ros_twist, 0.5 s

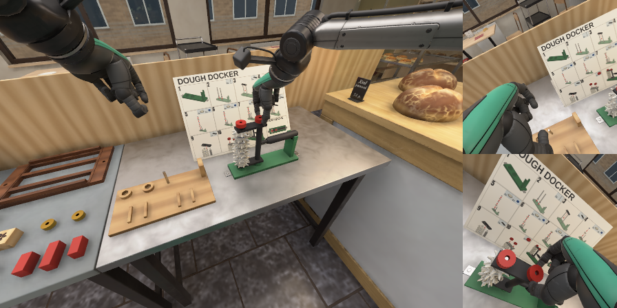R 653 15 191, 0 1 -100, 91 41 0, 14, tips 15 27 124, 15 68 125, 7 44 69, -10 42 62, -21 41 57. L 496 243 281, 13 -23 -96, -87 -50 0, 25, tips 16 -19 106, 16 -75 108, 7 -44 74, -10 -40 66, -21 -40 59. Base. Head 10 24. Camera 213 16 418, 75 16 -64, 17 -98 -5

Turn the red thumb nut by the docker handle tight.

right_twist: {linear: {x: 0.000, y: 0.000, z: 0.000}, angular: {x: 0.00, y: 0.00, z: 0.00}}
right_gripper: {position: 0.013}
right_thumb: {thumb_x: -0.034, thumb_y: 0.006, thumb_z: 0.000}
right_index: {index_x: 0.033, index_y: -0.005, index_z: 0.000}
right_middle: {middle_x: 0.000, middle_y: 0.000, middle_z: 0.000}
right_ring: {ring_x: 0.000, ring_y: 0.000, ring_z: 0.000}
right_little: {little_x: 0.000, little_y: 0.000, little_z: 0.000}
left_twist: {linear: {x: 0.000, y: 0.000, z: 0.000}, angular: {x: 0.00, y: 0.00, z: 0.00}}
left_gripper: {position: 0.025}
left_thumb: {thumb_x: 0.000, thumb_y: 0.000, thumb_z: 0.000}
left_index: {index_x: 0.000, index_y: 0.000, index_z: 0.000}
left_middle: {middle_x: 0.000, middle_y: 0.000, middle_z: 0.000}
left_ring: {ring_x: 0.000, ring_y: 0.000, ring_z: 0.000}
left_little: {little_x: 0.000, little_y: 0.000, little_z: 0.000}
cmd_vel: {linear: {x: 0.000, y: 0.000}, angular: {z: 0.000}}
head: {pan: 0.00, tilt: 0.00}
